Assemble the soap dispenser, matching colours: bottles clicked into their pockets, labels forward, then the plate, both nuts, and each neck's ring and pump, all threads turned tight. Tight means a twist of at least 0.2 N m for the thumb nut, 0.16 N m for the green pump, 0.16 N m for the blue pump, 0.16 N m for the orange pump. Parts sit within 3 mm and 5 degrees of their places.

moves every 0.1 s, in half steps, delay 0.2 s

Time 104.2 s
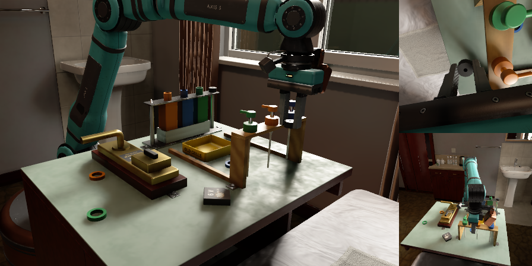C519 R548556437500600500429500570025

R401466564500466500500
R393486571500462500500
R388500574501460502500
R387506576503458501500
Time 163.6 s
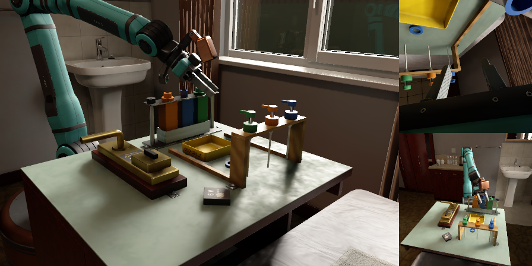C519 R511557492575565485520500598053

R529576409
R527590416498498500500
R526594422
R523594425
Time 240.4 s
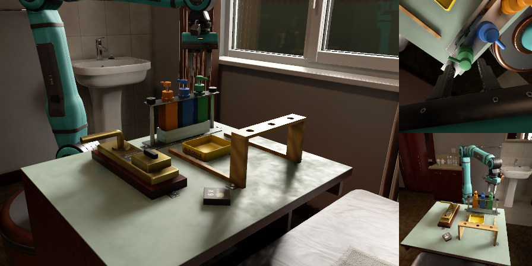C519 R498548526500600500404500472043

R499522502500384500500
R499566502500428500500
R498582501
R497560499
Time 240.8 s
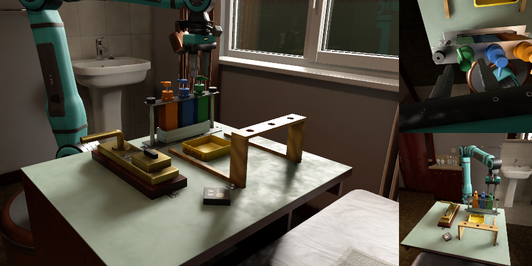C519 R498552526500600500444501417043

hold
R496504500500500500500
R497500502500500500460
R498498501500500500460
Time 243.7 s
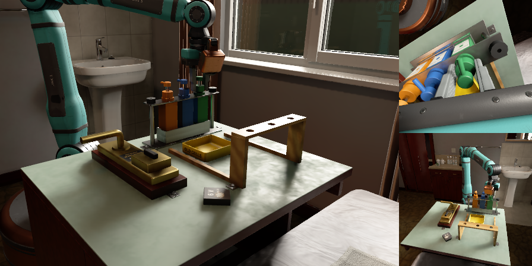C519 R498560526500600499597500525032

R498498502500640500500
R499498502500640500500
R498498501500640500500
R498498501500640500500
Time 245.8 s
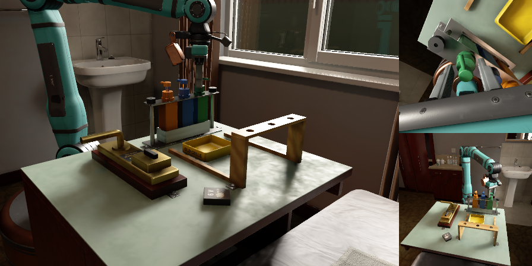C519 R498552526500600500499500400043

R498496500500362500500
R497496501500360500500
R497498501500358500500
R499498501501358499500
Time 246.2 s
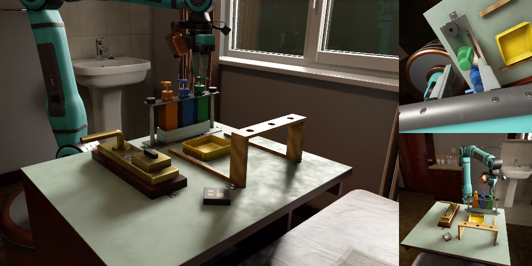C519 R498549526499600500563500423043

R498498501502358499500
R498498501499358498500
R498498500500358498500
R498498500500358498500
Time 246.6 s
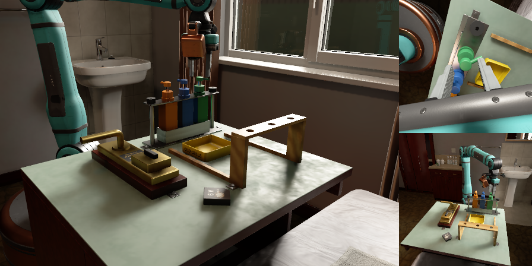C519 R498549526499600500600501495043

R498498499500358500500
R497498501500358500500
R497496500500358500500
R498496501502358499500
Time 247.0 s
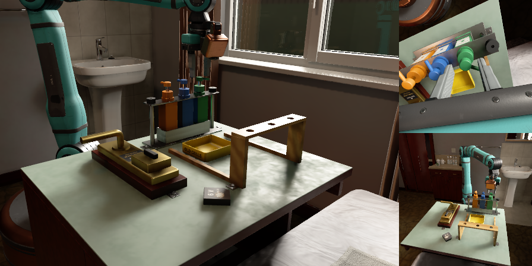C519 R498549526500600500571500570043

R498498501502358499500
R498498501500358500500
R498498500500358500500
R498498502500358500500
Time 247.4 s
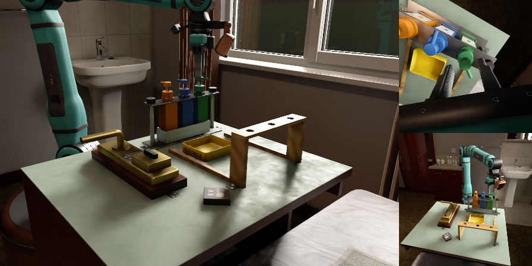C519 R498549526500600500496500600043

R497498501500358500500
R497498501501358498500
R497498500501358499500
R497498499500360500500
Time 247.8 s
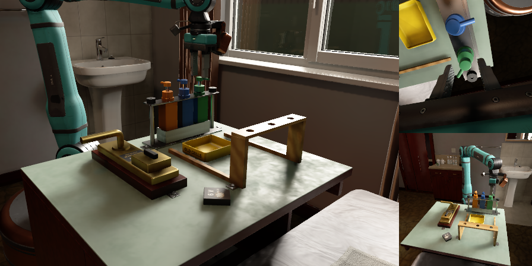C519 R498549526500600500423500564043

R498498501500358500500
R498498500500358502500
R498498502500358502500
R498498501500358500500
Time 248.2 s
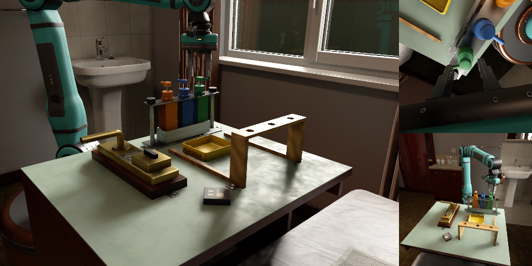C519 R498549526501600500401501486043

R497504501500366500500
R497542500500404500500
R497578500
R498576501
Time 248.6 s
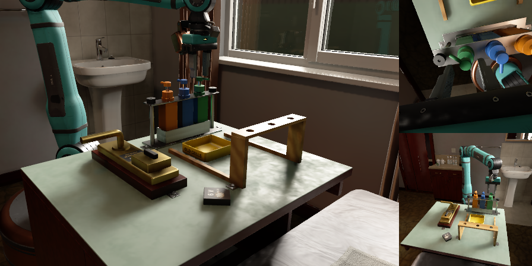C519 R498549526500600500441500419043

hold
R498512501
R498500501500500500460
R497498499500500500460
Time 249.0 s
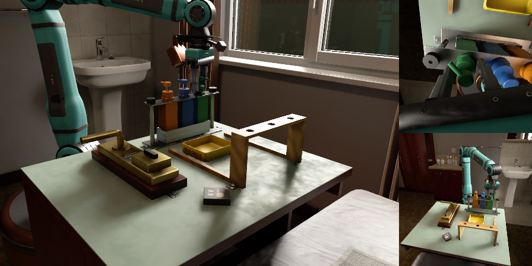C519 R498560526500600500453500412043

R498498501500500500461
R498498501
R498498501500508500500
R498498501500544500500
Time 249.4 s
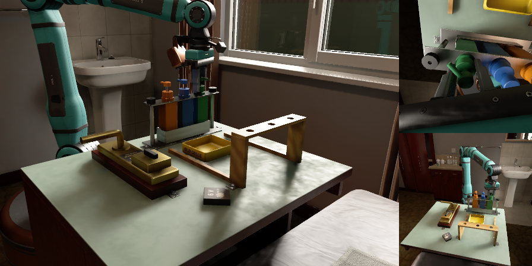C519 R498560526500600500453500412032

R498498501500588500500
R498498501500620500500
R498498501500634500500
R497498500500638500500
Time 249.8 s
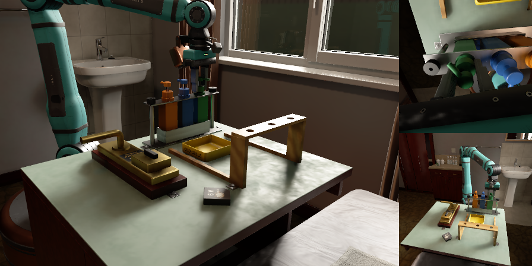C519 R498560526500600500422500437032

R497498501500638500500
R498498499500638500500
R498498500500638500500
R498498500500638500500
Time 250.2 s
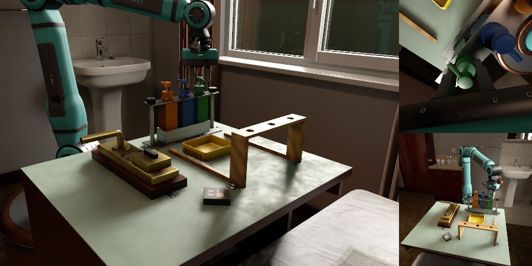C519 R498560526500600500401500513032

R498498501500638500500
R498498501500638500500
R497498500500638500500
R497498500500638500500
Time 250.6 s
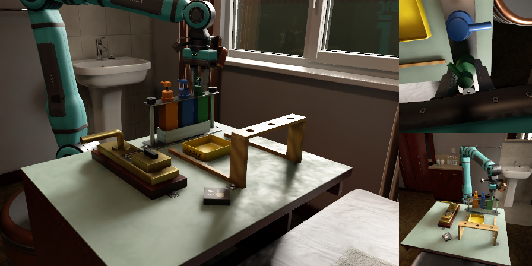C519 R498560526501600500441500581032

R497498501499638502500
R498498501500638502500
R496498502500638500500
R496498501500640500500
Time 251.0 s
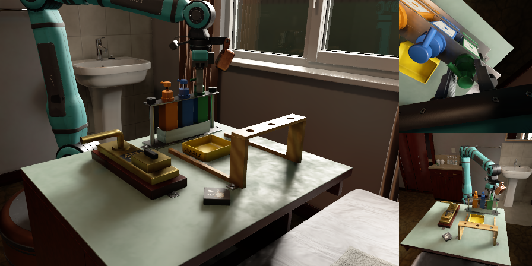C519 R498560526500600500517500598032

R496498501500640500500
R498498501501638502500
R497498500500630500500
R497498501500594500500
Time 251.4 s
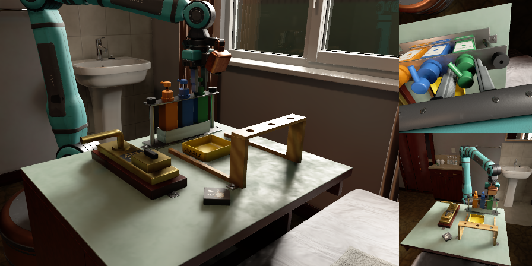C519 R498561526500600499584500555032

hold
R498498501
hold
hold
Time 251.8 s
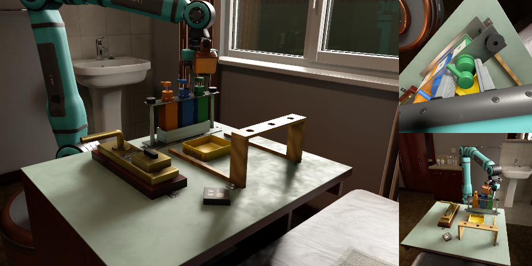C519 R498561526500600500598500519032

hold
R498498502500504500511
hold
hold
R498498500
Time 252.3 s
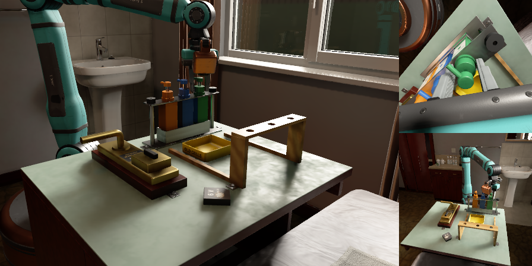C519 R498561526500600500598500518043

hold
hold
R498486500
R498470502
R498446502
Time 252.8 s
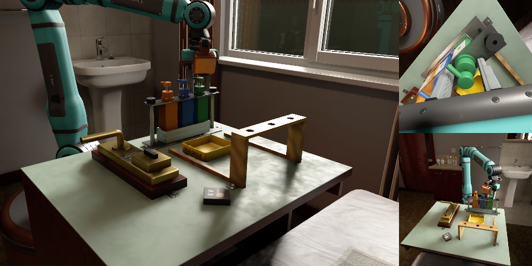C519 R498560526500600500599500517043

R494426501500500500512
R485412504
R473408506500500500518
R460410509
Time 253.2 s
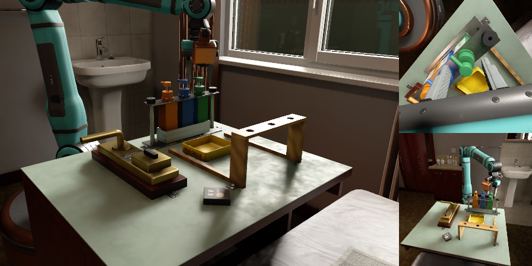C519 R498550526500600500599500517055

R451418512500500500507
R456438511
R466454508
R481476505
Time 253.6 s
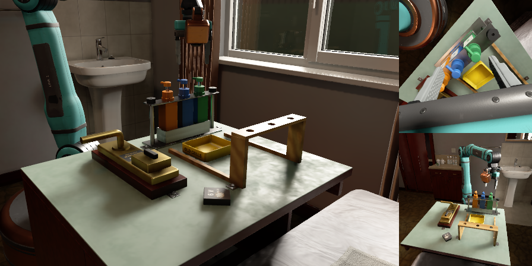C519 R491536527500600499599500517079

hold
hold
hold
hold
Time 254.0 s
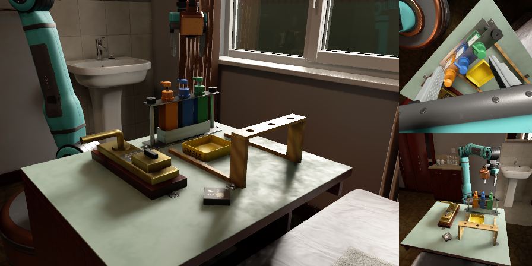C519 R489533528500600500599500517079

hold
hold
hold
hold
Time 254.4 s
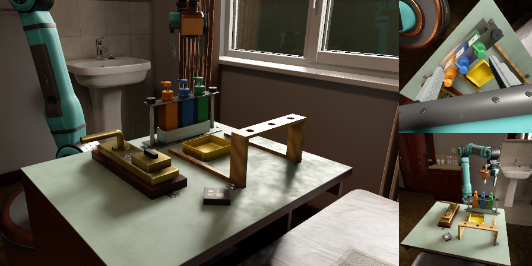C519 R489533528500600500599500517079

hold
hold
hold
hold
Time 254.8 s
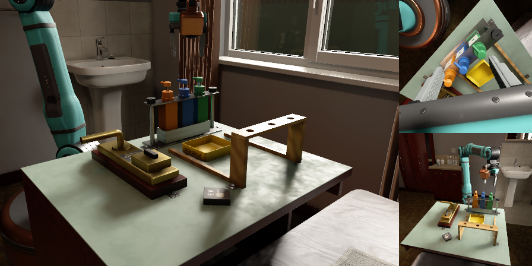C519 R489533528500600500599500517079

done
